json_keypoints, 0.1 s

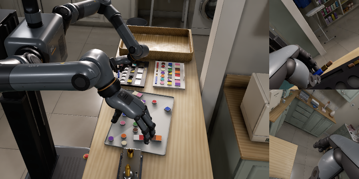R 502 -485 451, 0 0 -100, 94 -35 0, 96, tips 17 -13 122, 29 106 123, 6 107 125, -18 107 121. L 364 328 70, -16 11 -98, 99 0 -17, 7, tips 17 -35 123, 25 -60 124, 6 -58 125, -13 -42 58. Base. Camera 534 -1025 1033, -4 77 -63, 100 7 2
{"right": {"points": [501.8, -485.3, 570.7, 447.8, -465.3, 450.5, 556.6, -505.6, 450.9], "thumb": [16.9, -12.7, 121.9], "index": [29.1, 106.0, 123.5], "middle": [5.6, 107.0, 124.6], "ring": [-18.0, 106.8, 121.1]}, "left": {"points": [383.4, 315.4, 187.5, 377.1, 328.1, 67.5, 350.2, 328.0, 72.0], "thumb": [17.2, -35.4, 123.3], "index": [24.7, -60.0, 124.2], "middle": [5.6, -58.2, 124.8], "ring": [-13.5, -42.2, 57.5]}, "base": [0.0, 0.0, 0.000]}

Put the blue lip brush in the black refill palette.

{"right": {"points": [502.3, -485.7, 570.6, 448.3, -465.7, 450.4, 557.1, -506.0, 450.8]}, "left": {"points": [377.0, 326.4, 170.0, 365.9, 339.3, 50.8, 346.4, 341.7, 54.6], "thumb": [17.0, -41.9, 121.9], "index": [24.7, -57.1, 123.3], "middle": [5.6, -54.3, 123.0], "ring": [-13.3, -42.3, 57.5]}}
